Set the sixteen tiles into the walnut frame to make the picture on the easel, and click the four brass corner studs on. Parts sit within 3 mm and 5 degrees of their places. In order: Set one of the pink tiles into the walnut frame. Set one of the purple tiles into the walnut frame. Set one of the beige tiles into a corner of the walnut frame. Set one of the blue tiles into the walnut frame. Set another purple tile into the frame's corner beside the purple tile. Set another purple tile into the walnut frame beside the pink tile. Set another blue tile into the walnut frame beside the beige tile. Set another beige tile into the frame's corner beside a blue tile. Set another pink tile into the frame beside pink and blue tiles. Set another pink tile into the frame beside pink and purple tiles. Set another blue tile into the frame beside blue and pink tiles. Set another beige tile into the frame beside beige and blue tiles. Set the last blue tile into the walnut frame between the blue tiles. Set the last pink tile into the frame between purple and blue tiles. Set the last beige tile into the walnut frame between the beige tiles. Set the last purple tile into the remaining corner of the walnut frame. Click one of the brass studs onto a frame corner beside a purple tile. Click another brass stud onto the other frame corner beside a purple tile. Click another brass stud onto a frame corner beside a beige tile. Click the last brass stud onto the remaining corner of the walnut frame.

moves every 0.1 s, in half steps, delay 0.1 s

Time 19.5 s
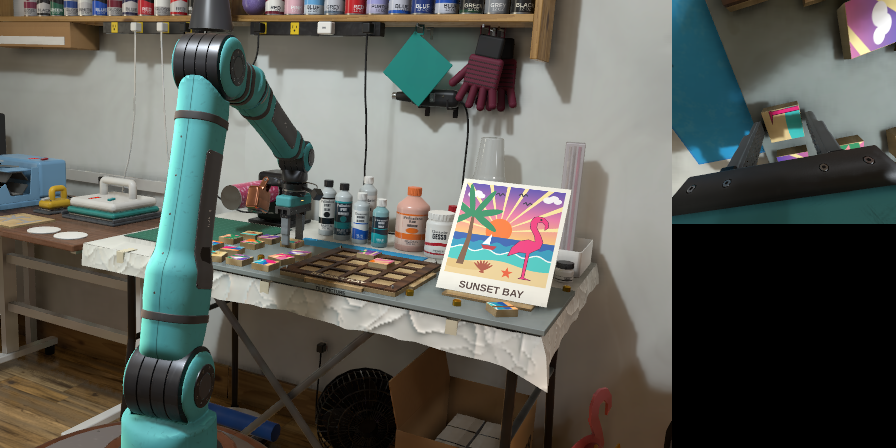C511 R473601711500600500453500412056

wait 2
R500496498
R498482498
R499464496500502500500
R502448492500506500500
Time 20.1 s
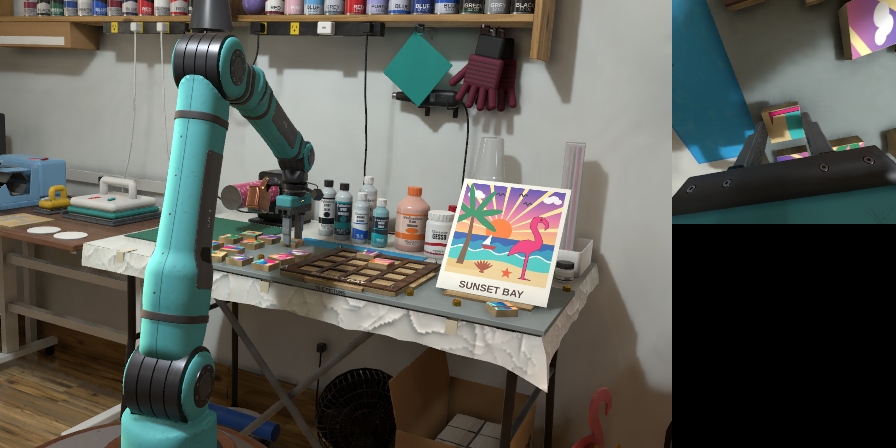C511 R473600711500600500453500412047

R507440485500516500500
R520446468500540500500
R535458444500566500500
R553474414500592500500
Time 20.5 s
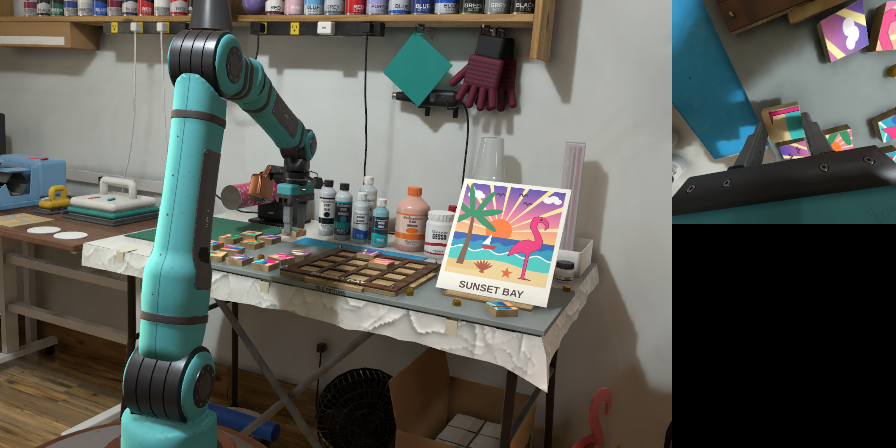C511 R475592709500600500442500418047

R568486390500610500500
R578494374500622500500
R584496365498626500500
R585498361498628498500
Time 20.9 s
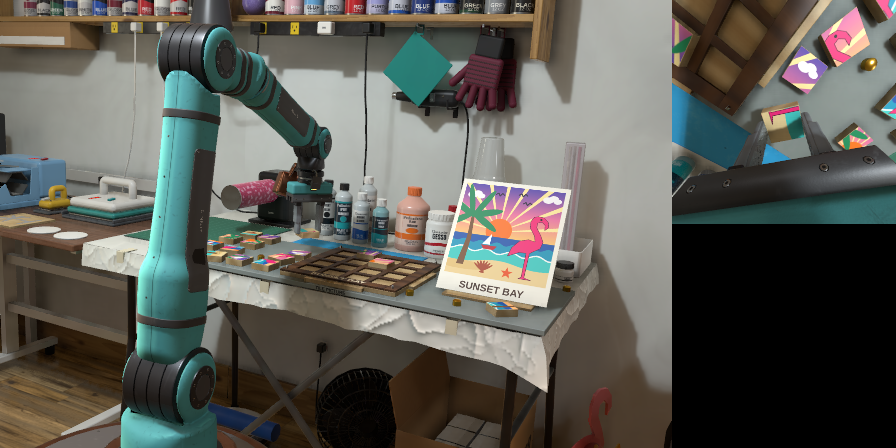C511 R485590692499600500406499465047

R587498362498630498500
R587498362498630498500
R587498362498630500500
R587498360498630500500
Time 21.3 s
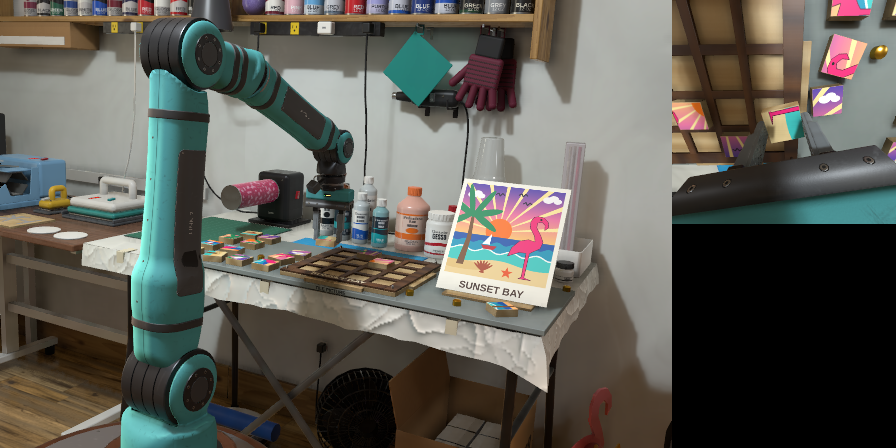C511 R499590670499600500406499535047

R587498360498628498500
R587498360498628498500
R585498360498628498500
R585500363498630500500
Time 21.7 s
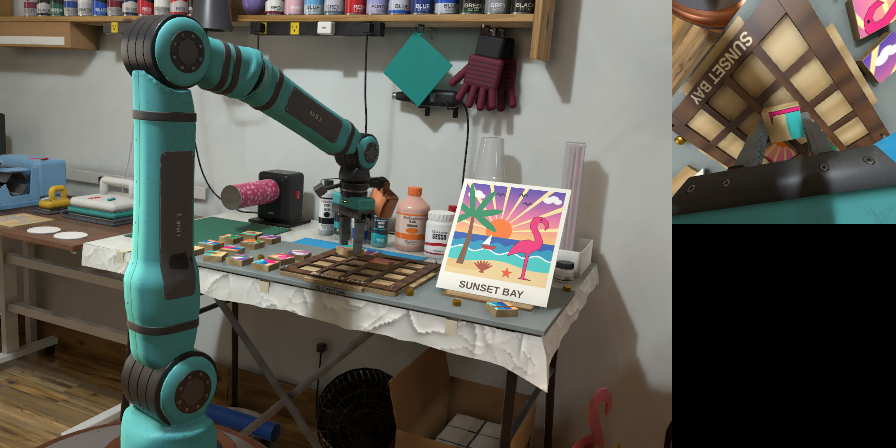C511 R512590648499600501453499588047

R584502367498628500500
R574510384496618499500
R561516403496604499500
R542520432497576497500
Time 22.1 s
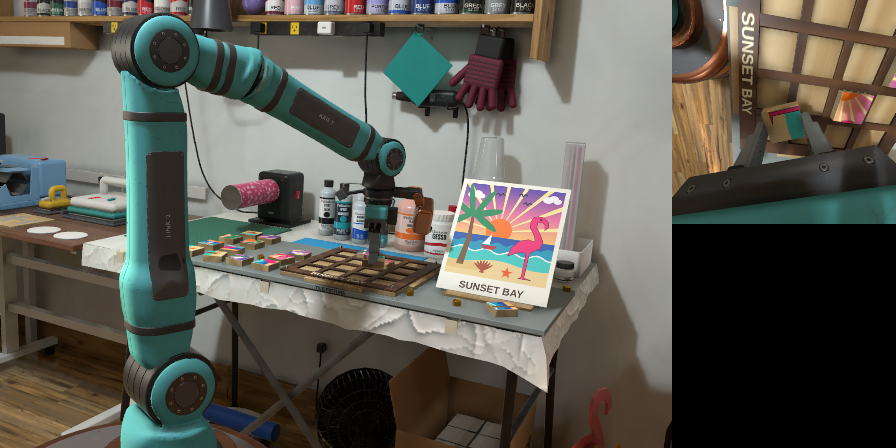C511 R525591628499600501519499598047

R526522457498550498500
R511518478
R504512491
R500506498500504500500
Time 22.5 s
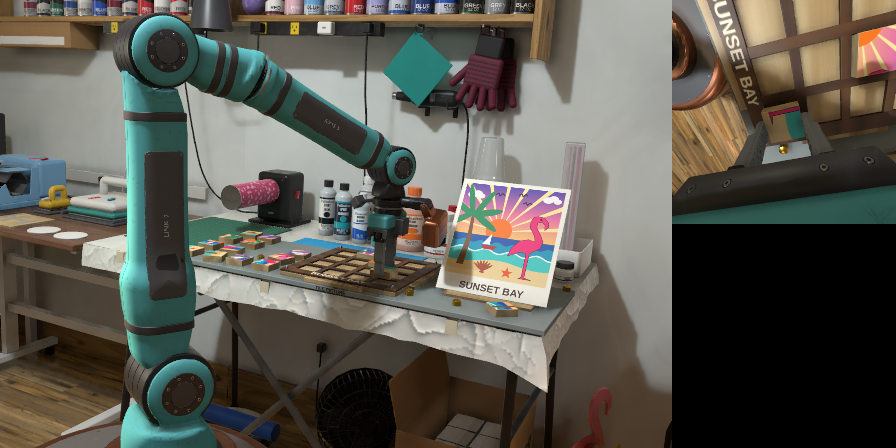C511 R529594621500600500546500589047

hold
hold
hold
R500504498
R500510498
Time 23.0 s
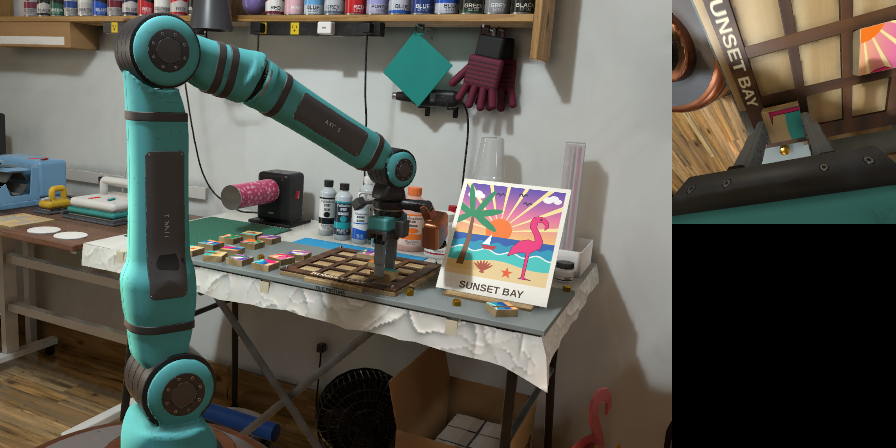C511 R529595621500600500547500588047

R500516498
R498518500
R498516500
R498510500500500500510
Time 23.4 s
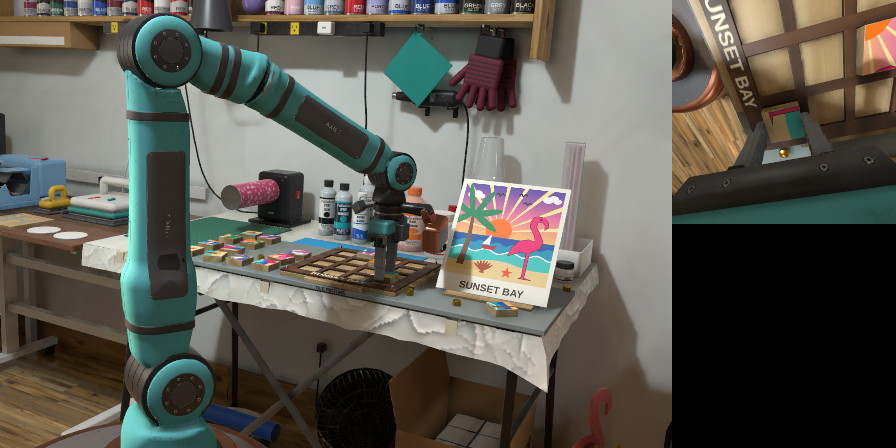C511 R529597621500600500547500588047

R500508498500500500505
hold
hold
R498498500
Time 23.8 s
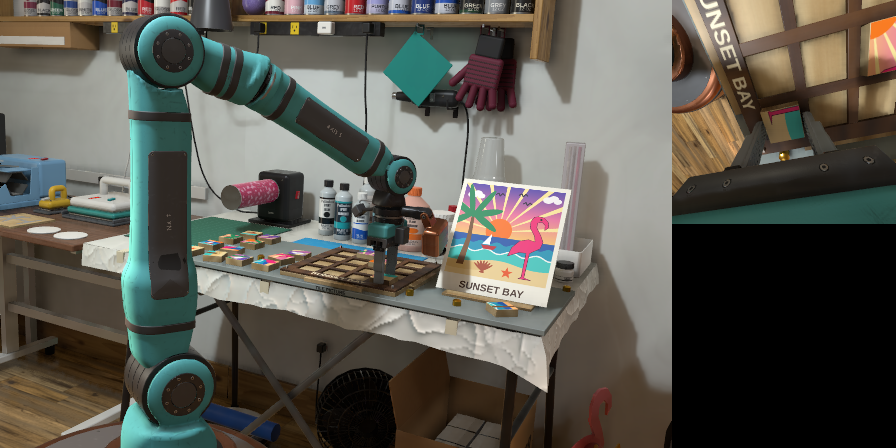C511 R529599621500600500547500588052

hold
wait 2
R498480500
R498464498
R503450497500502500500
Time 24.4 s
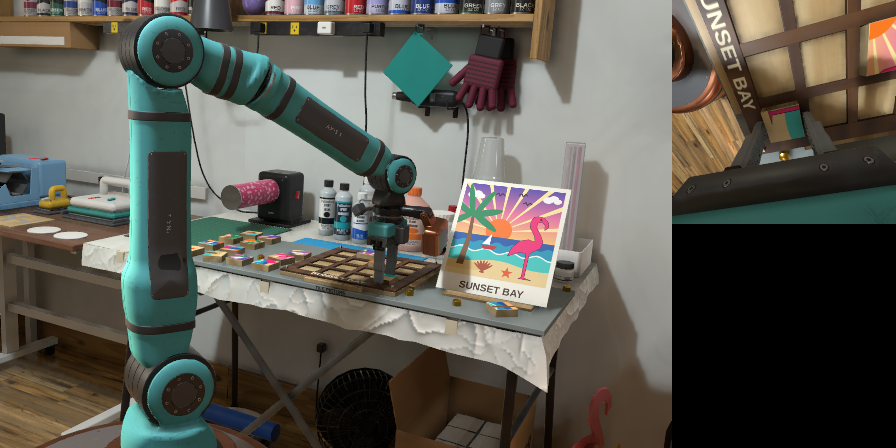C511 R529598621500600500547500588052

R510450492500506500506
R531462480500516500500
R553476465500528500500
R584488447500540500500
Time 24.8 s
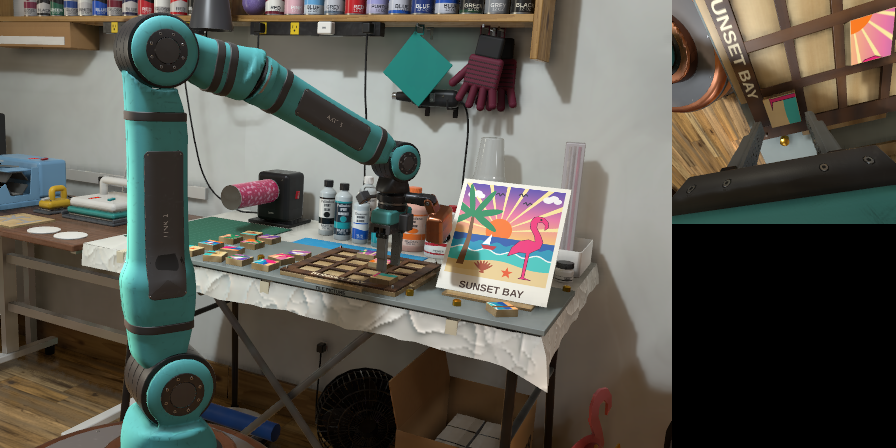C511 R532591619500600500551500586058

R607494434500548500500
R624498424500552500500
R633498420498552500500
R636498416498554500500
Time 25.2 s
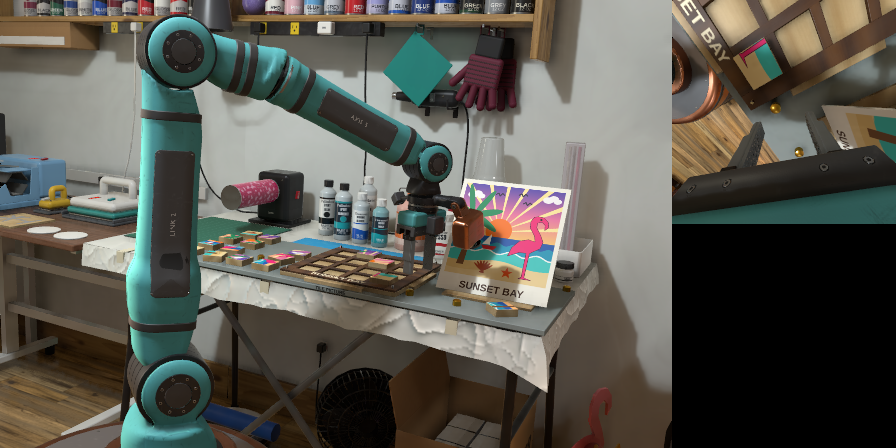C511 R549590609499600501572500570058

R636498416498554498500
R634500416498554498500
R629504419498554498500
R617512428498550500500
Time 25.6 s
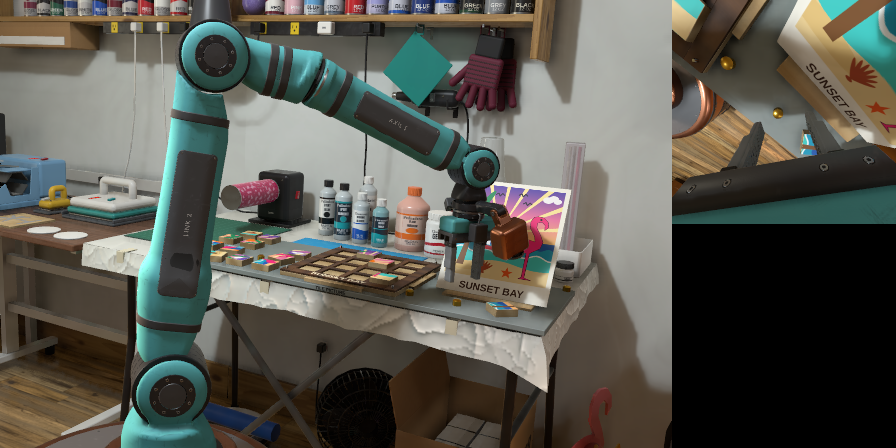C511 R570590596500600501589500546058

R596520440498544500500
R567522458498532500500
R539522474498520498500
R517516488500510498500
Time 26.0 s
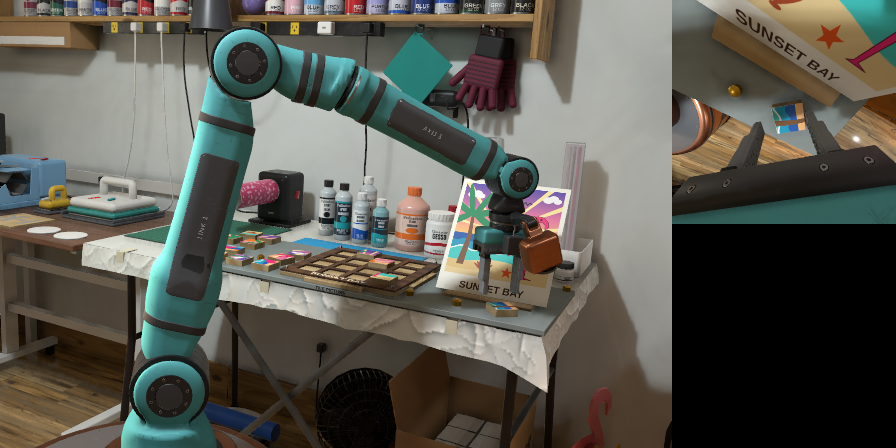C511 R585593587499600500597501524058

R505512495
R500506498500502500500
R500502500
hold
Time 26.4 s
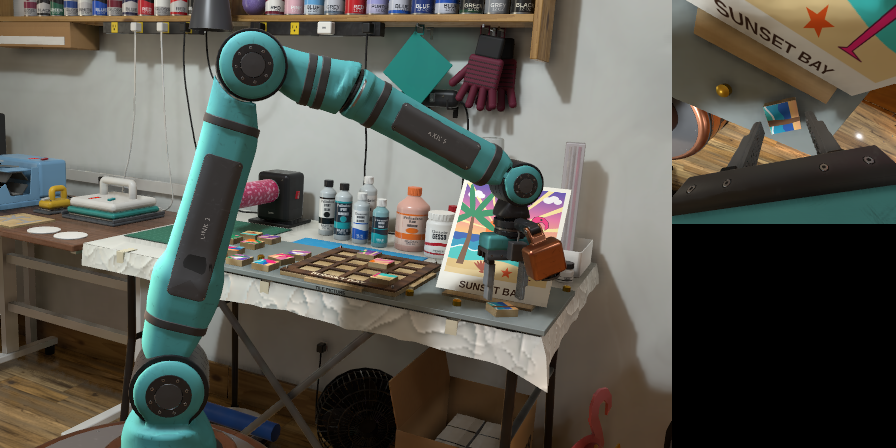C511 R587596585500600500598500522058

hold
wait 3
R495496503
hold
hold
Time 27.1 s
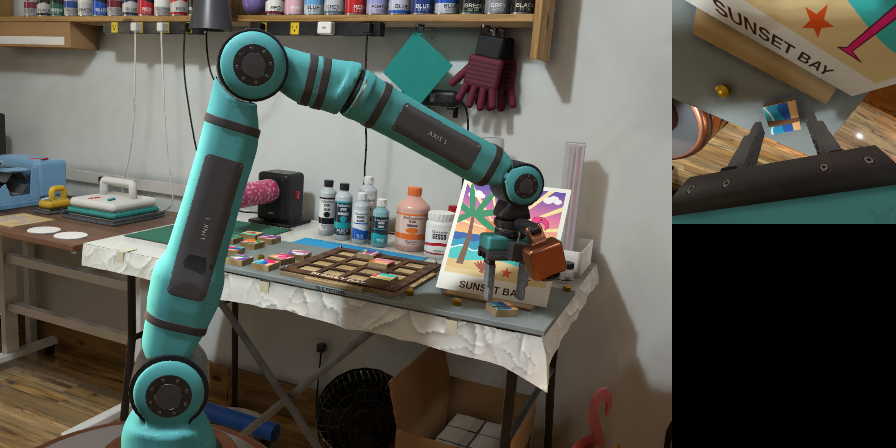C511 R587596586500600500598500521058

hold
hold
R496510499
R494522499
R494530499
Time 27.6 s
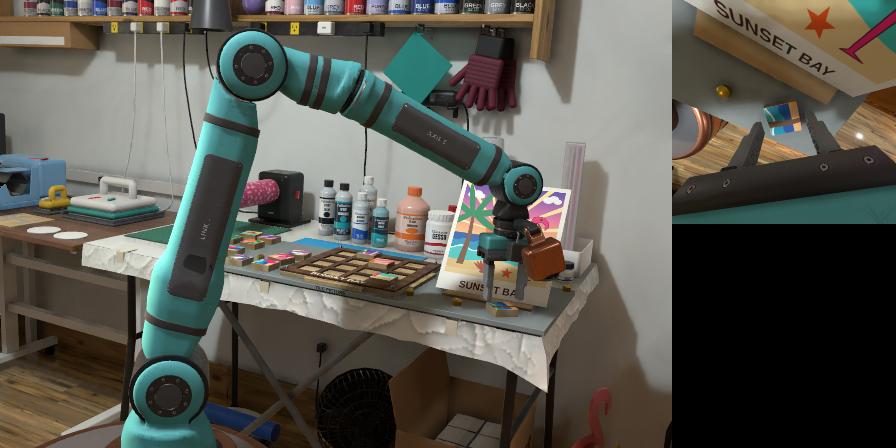C511 R586596586500600500598500521058

R496528499
R498518500
R498510500500500498480
hold
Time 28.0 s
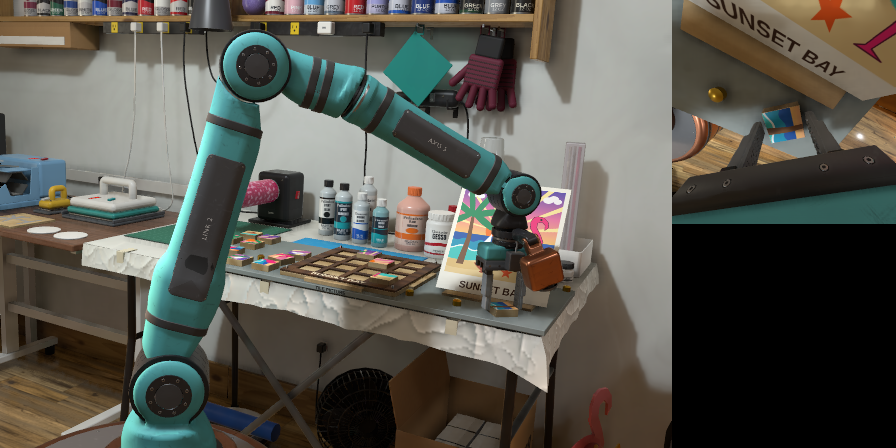C511 R586601586500600500598500522056

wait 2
R498496500
R498482500
R496464501
R491448504500498500500
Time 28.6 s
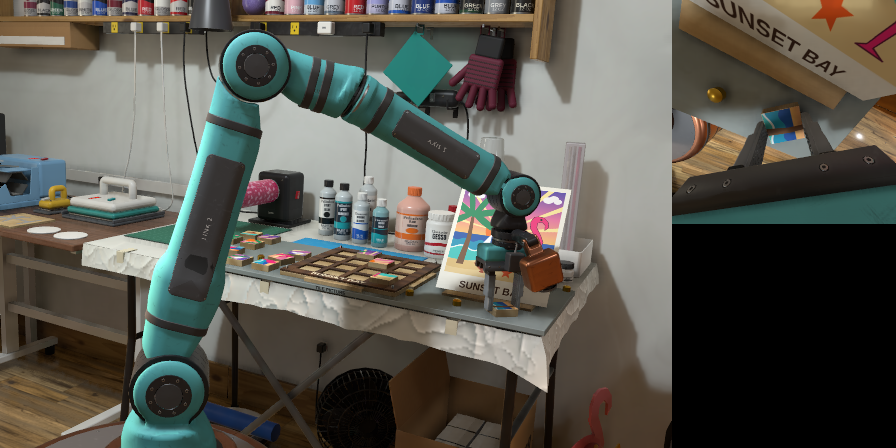C511 R586601586500600500598500522047

R484442509500496500500
R466448523500490500500
R442458540500482500500
R410472563500474500500
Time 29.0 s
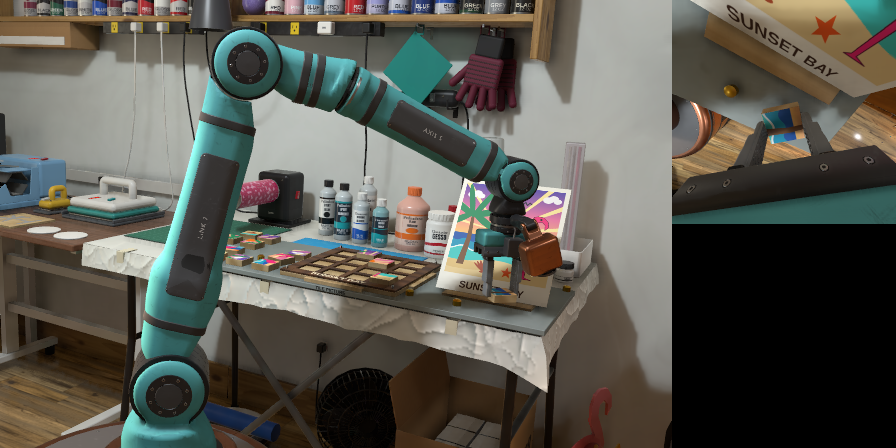C511 R584593587500600500597500523047

R385484580500468500500
R368492593500466500500
R360496599500466500500
R358498603500464500500
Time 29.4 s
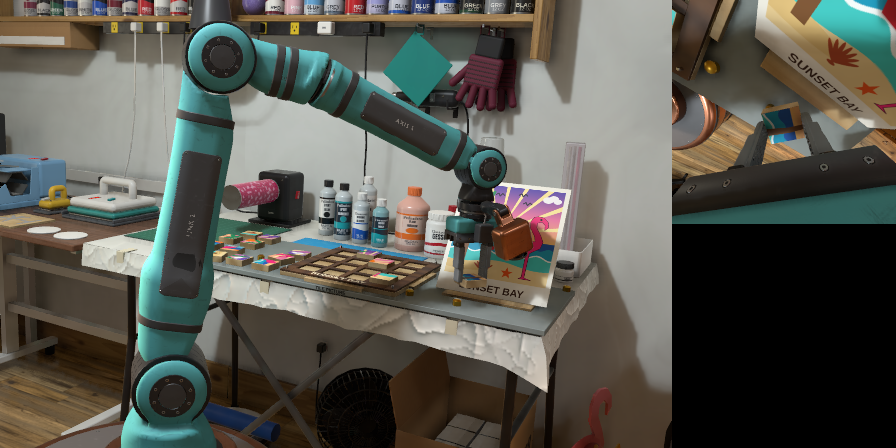C511 R569590598500600500592500538047

R357498607502464502500
R359498607502464502500
R358498609502464502500
R360498610502464500500
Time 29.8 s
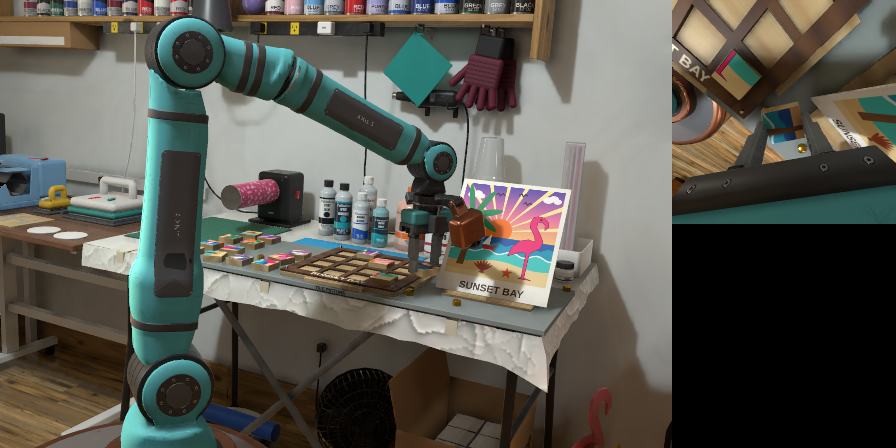C511 R547590615500600499583500555047

R360498610502464500500
R360498610502464500500
R360498610502464502500
R361500608502464502500
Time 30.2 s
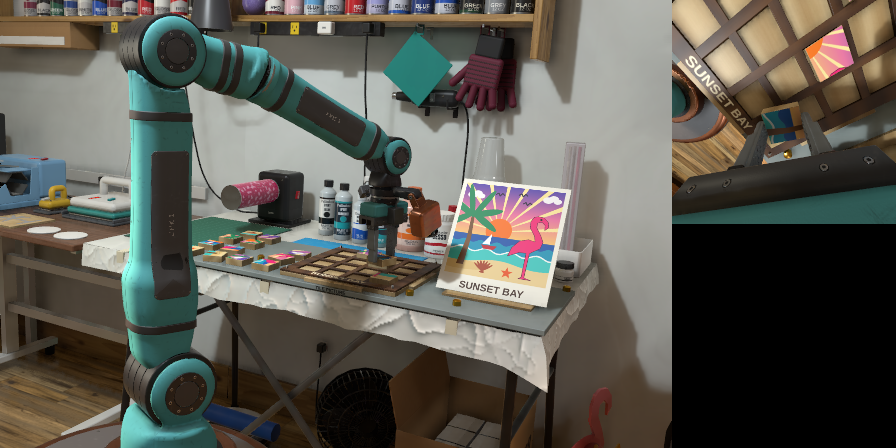C511 R525590633501600499571500571047

R365504605502466502500
R381510592502468500500
R401516576502472500500
R431520552502478502500
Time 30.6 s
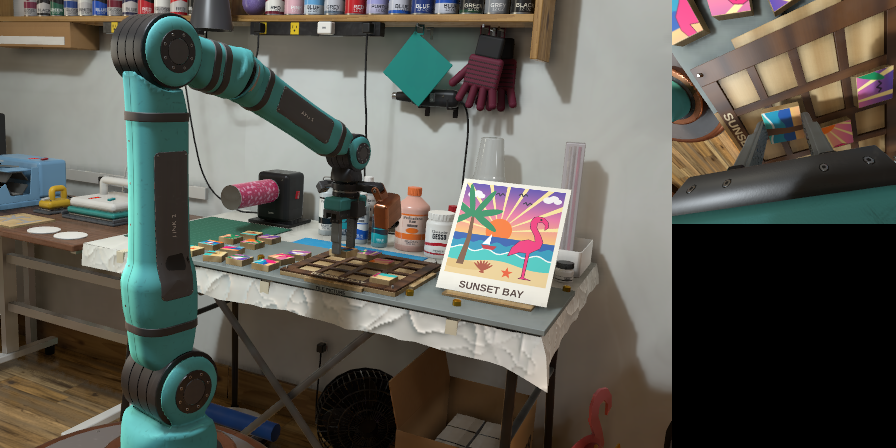C511 R504590650501600499556500583047

R458520531502486502500
R478518515
R490512506
hold
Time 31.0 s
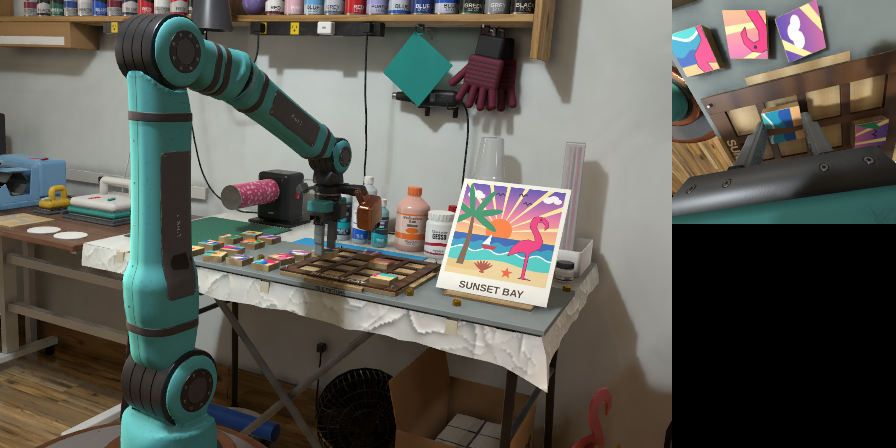C511 R495594657500600500547500588047

hold
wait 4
R501500496
hold
hold
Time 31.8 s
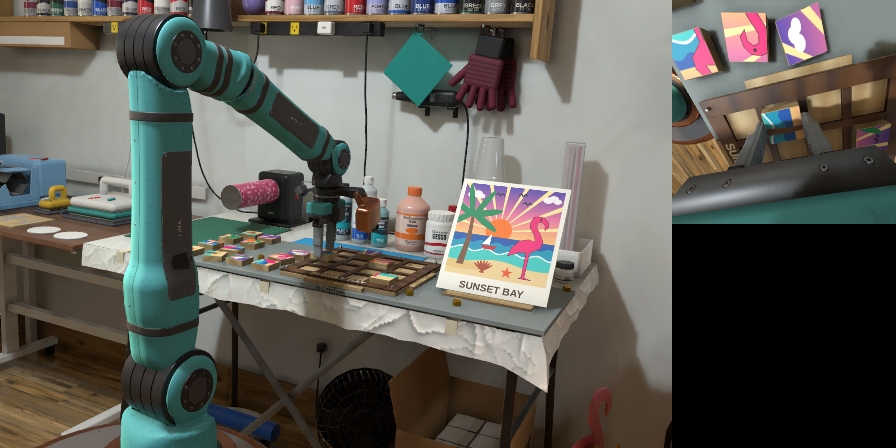C511 R495595657500600500547500588047

hold
hold
R498502500
R498508500
R498516500
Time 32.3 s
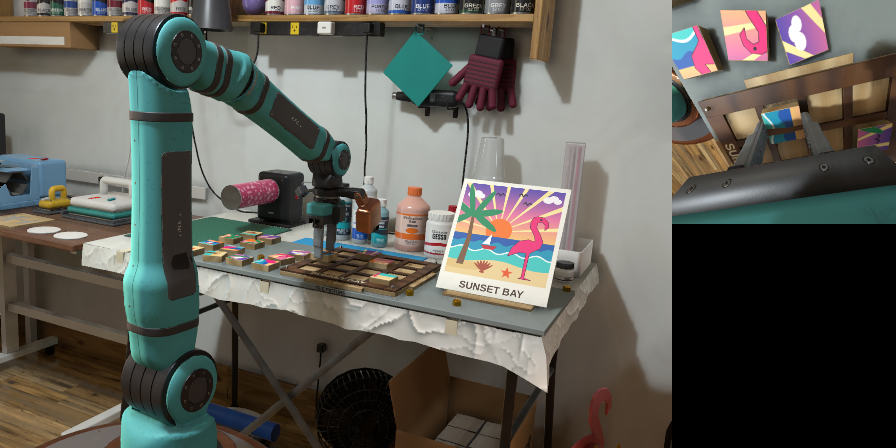C511 R495595657500600500547500588047

R498518498
R498514498
R500510498500500500510
R500504498500500500505
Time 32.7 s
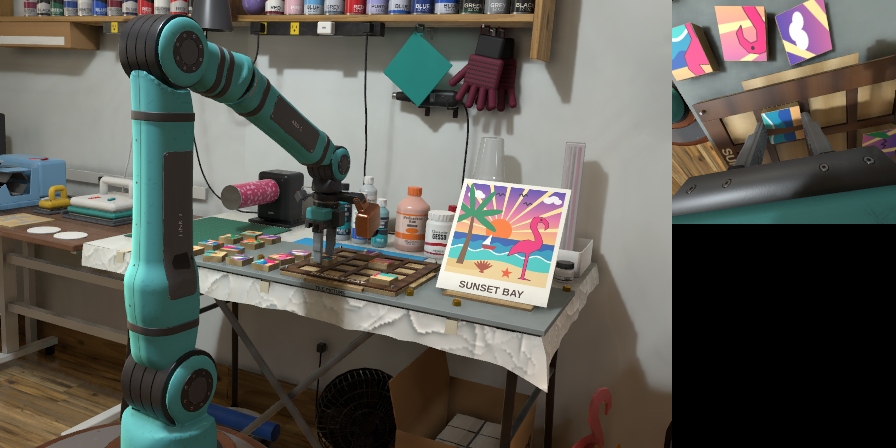C511 R495598657500600500547500588047

hold
hold
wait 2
R498480500
R498464500
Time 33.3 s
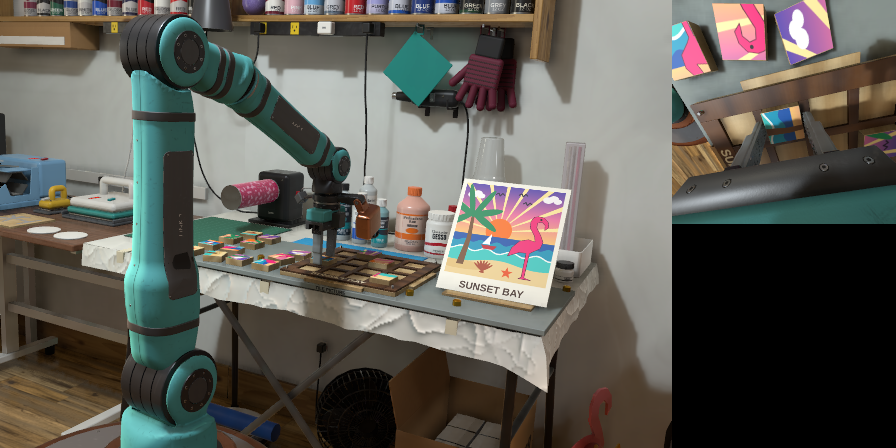C511 R495599657500600500547500588052

R494450499
R486450499500500498506
R465462500
R438476500
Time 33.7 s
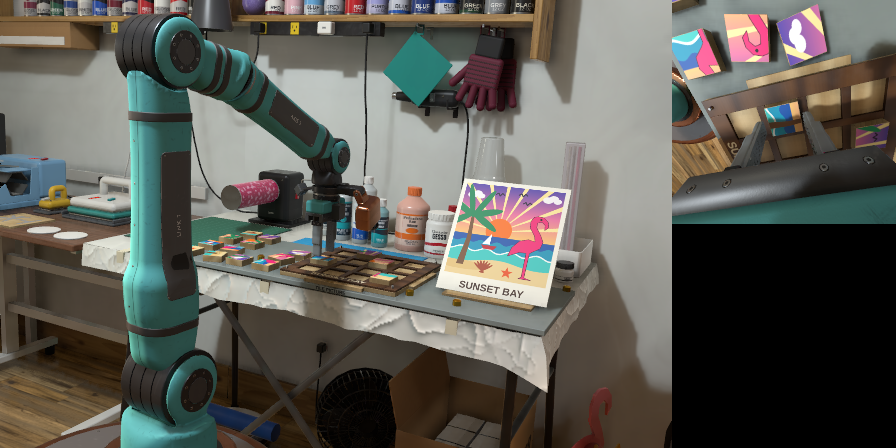C511 R495593657500600500547500588053

R405488501
R381494501
R364496502
R356498502
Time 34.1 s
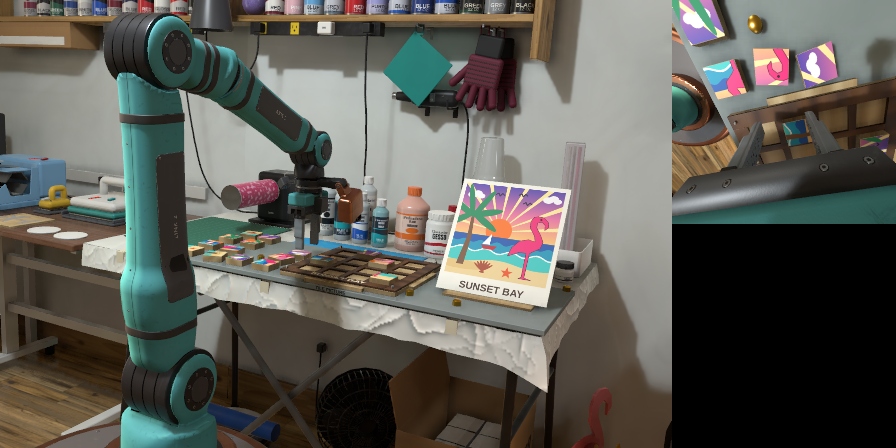C511 R482590657501600500547500588058

R352502501
R356504502
R370512501
R393518500
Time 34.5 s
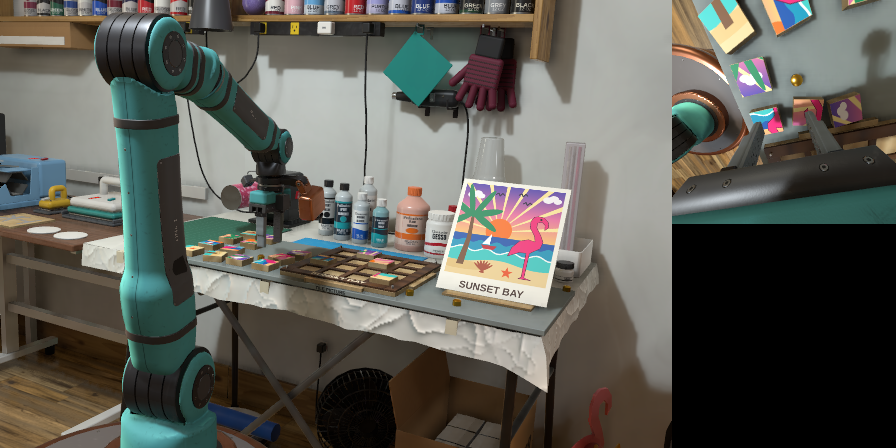C511 R459590658501600500547500588058

R426522502
R455522500
R478518499
R488512499
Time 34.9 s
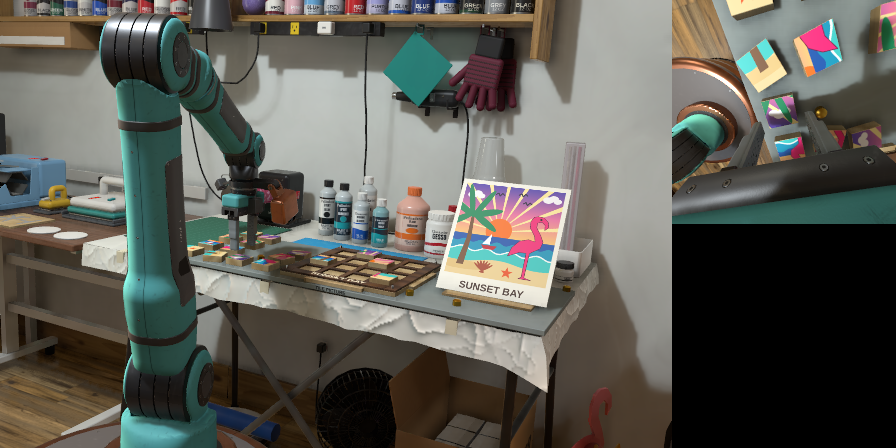C511 R446594659501600500547500588058

R496506499
hold
hold
hold
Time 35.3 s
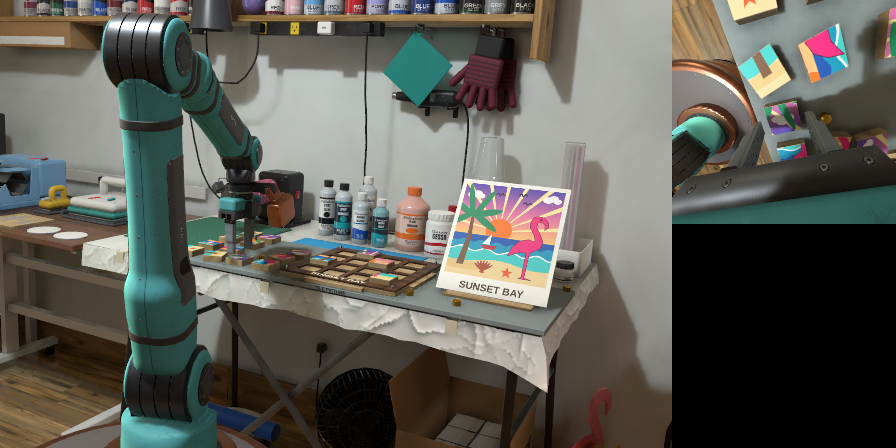C511 R444595659501600500547500588058

R500512498
R501524496
R501530496
R501528496
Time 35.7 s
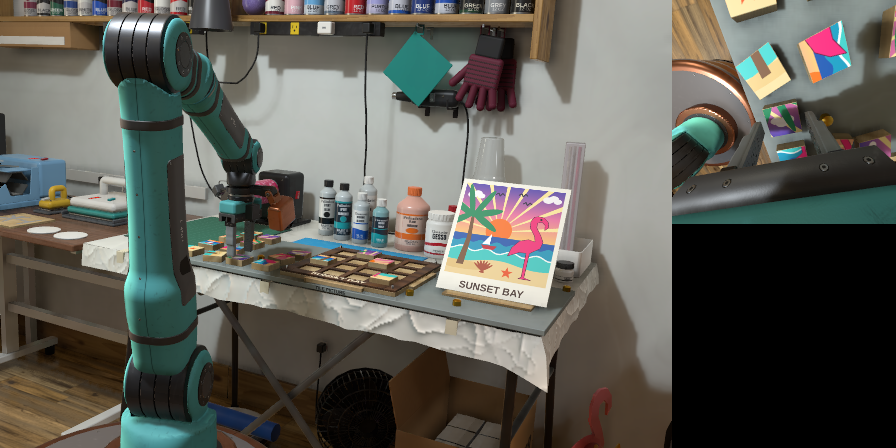C511 R445598659500600500547500588058

R500518498
R500510498500500500480
R498504498
hold
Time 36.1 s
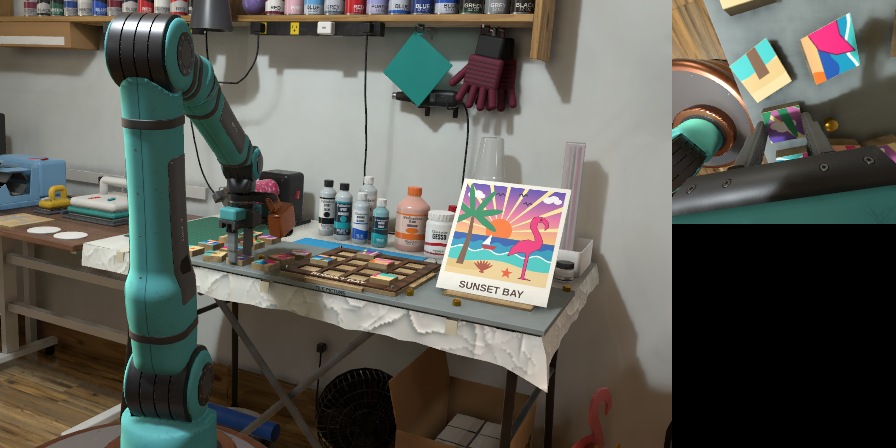C511 R445601659500600500547500588047

hold
R498498498
R498484498
R500466498
R504448501502494500500
R513442505502488500500
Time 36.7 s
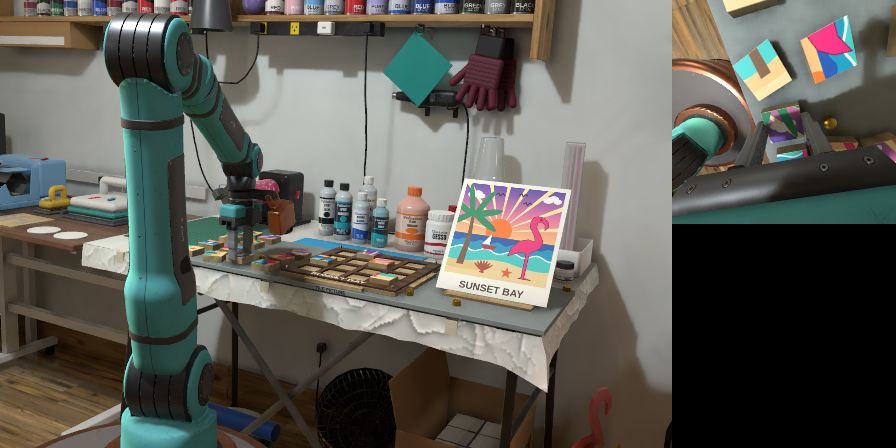C511 R445598659500600500547500588047

R534448512500470500500
R560460524500450500500
R594474538500430500500
R622486548500416500500
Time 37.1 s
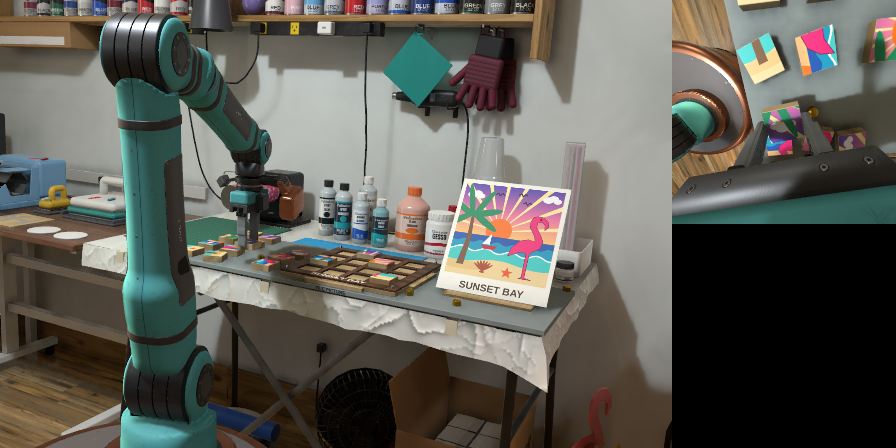C511 R451591661500600500530500595047

R641494555500408500500
R651498559500402498500
R655498560500402498500
R656498560500400498500
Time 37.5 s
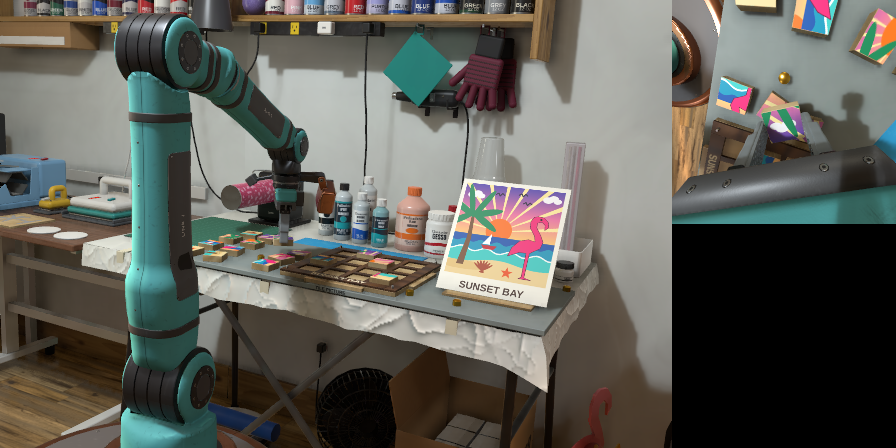C511 R473590670499600500480500598047

R655500558500402498500
R649504557502402498500
R632512549502410498500
R610518541502420498500
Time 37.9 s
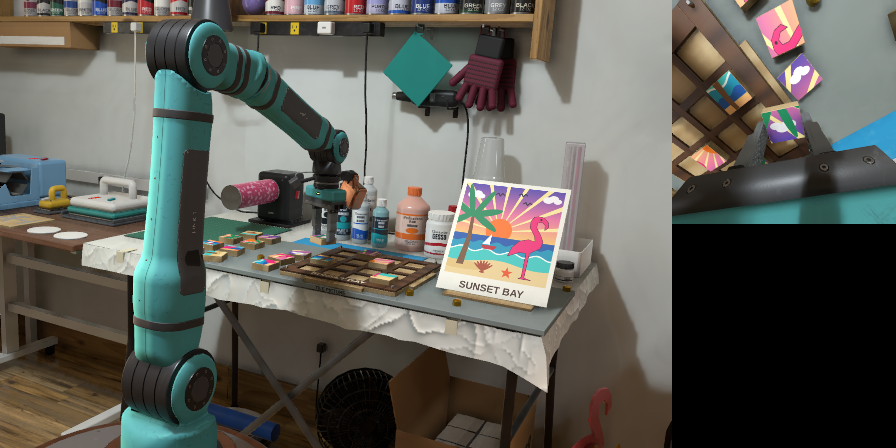C511 R497590679499600500433500574047

R576520528500440498500
R547520517500462498500
R523516507500480498500
R510512502
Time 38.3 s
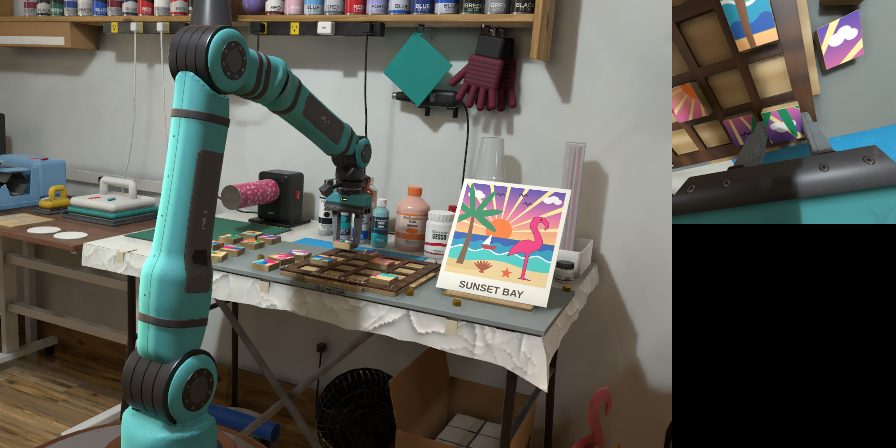C511 R509594684500600500413500549047

hold
hold
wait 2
R500504498
R500510500
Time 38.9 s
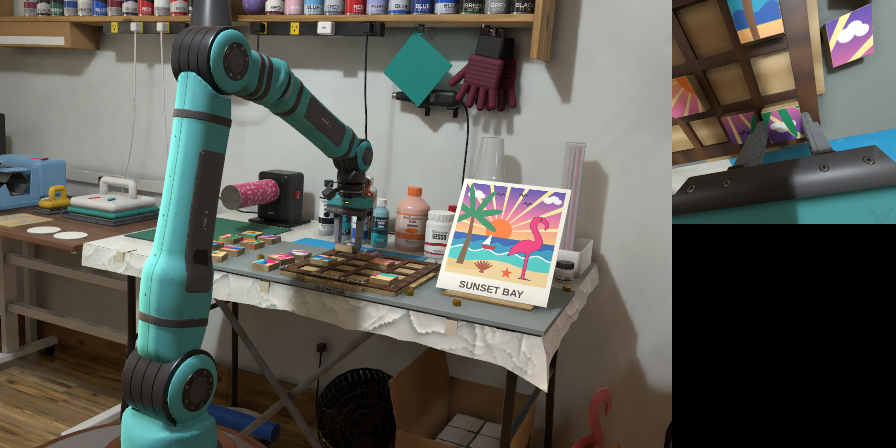C511 R510595684500600500412500547047

R500516500
R500518500
R498514498
R498508498500500500510
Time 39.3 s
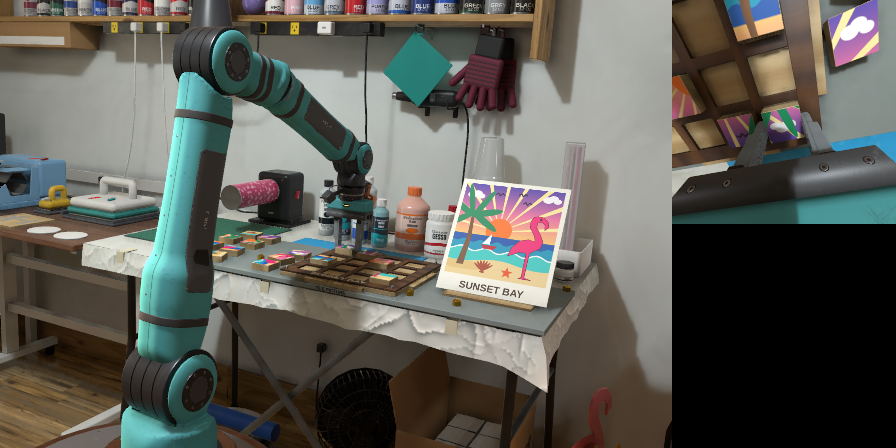C511 R510598684500600500412500547047

R500508498500500500505
hold
hold
hold
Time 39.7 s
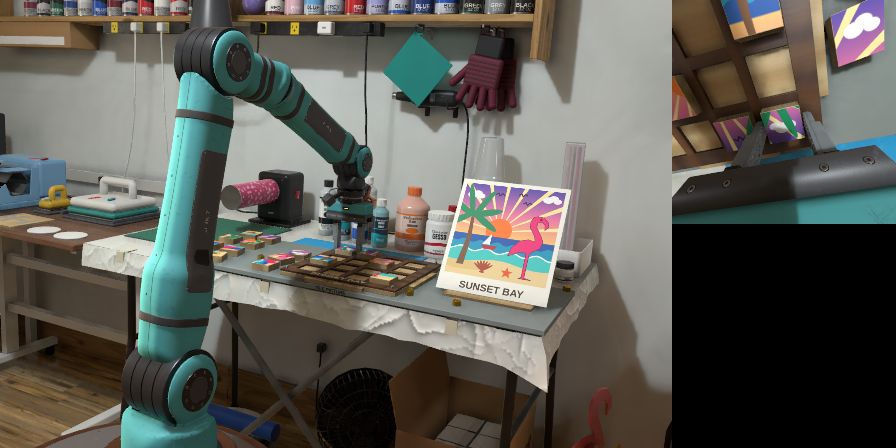C511 R510599684500600500412500547052

hold
R498480498
R498462498
R494450501500506500500
R486448507500514500506
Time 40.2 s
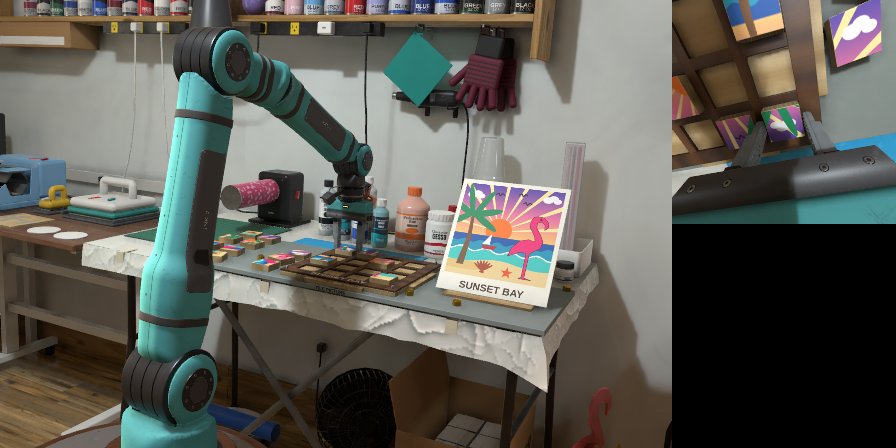C511 R510597684500600500412500547052

R462460522500536500500
R435476541500560502500
R402488562500584500500
R378494577500598500500
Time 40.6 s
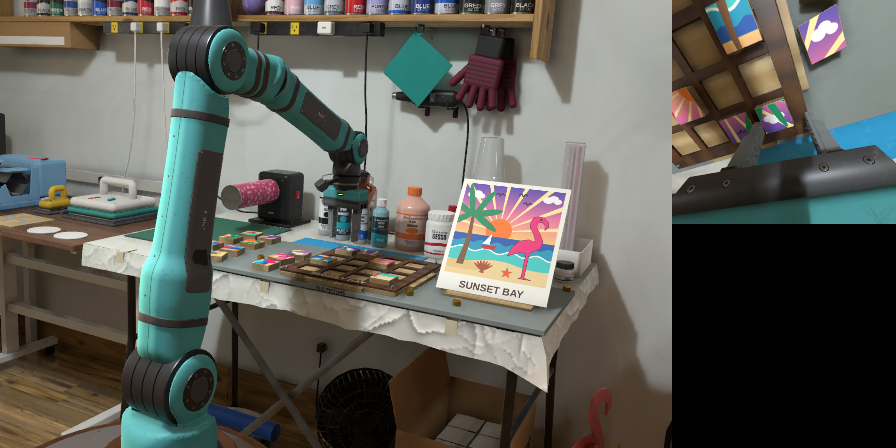C511 R505590687500600500420500560058

R359496589500608500500
R351496593502612500500
R347500596502614500500
R347502596502616500500
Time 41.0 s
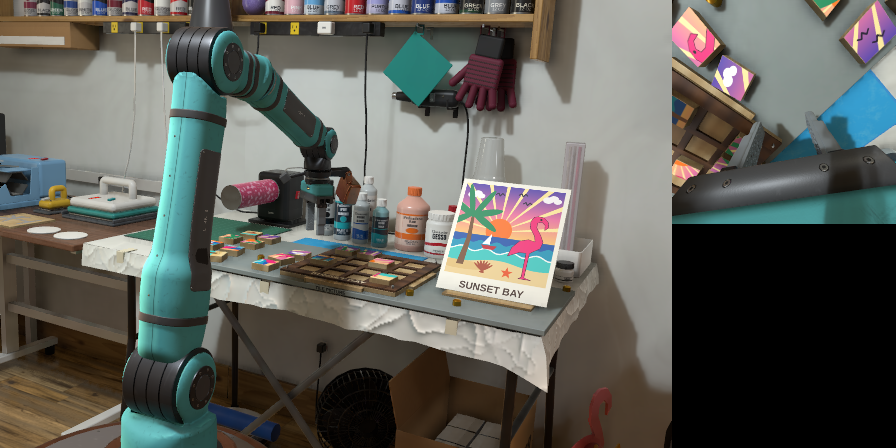C511 R485590701500600499465501594058

R361508587502610502500
R381516573502600502500
R414520552502576502500
R446522531500552502500
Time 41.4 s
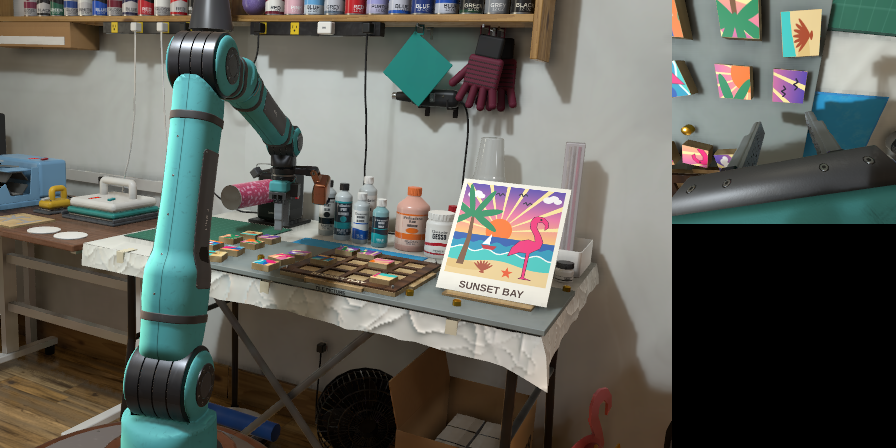C511 R463591716501600500525500597058

R472518514500528502500
R488512506
hold
R498502500
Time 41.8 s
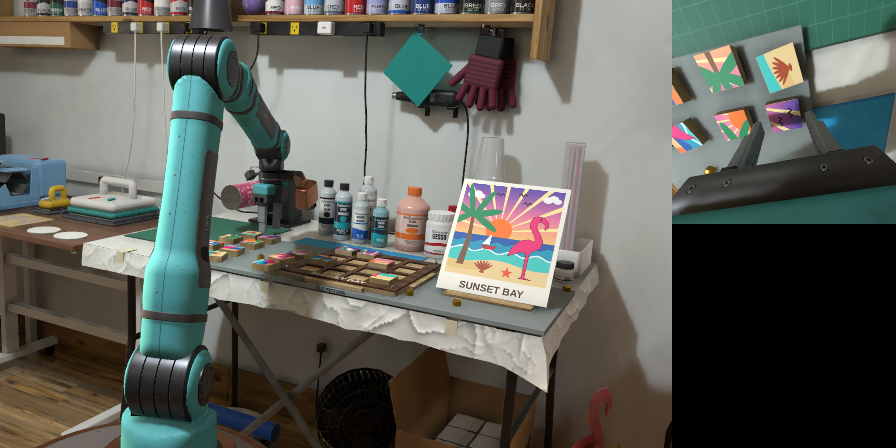C511 R456595720500600500546500589058

hold
hold
hold
R500510498
R500522498
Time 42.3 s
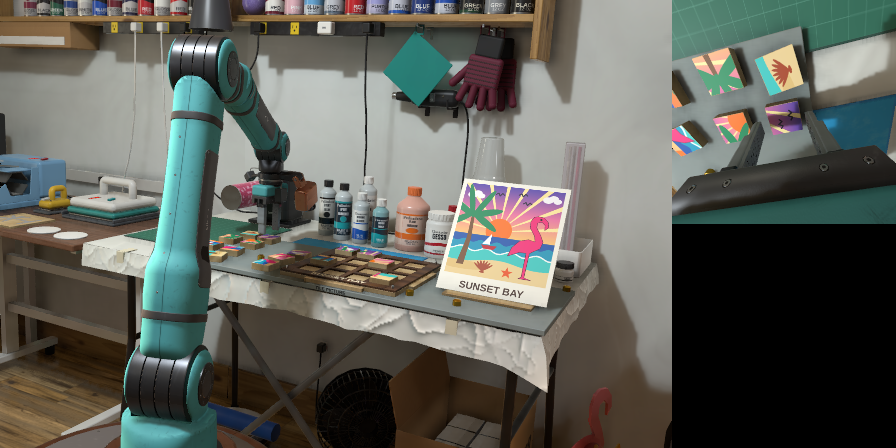C511 R456596720500600500546500589058

R500530498500502498500
R500528498
R500518498
R500508498502500500480
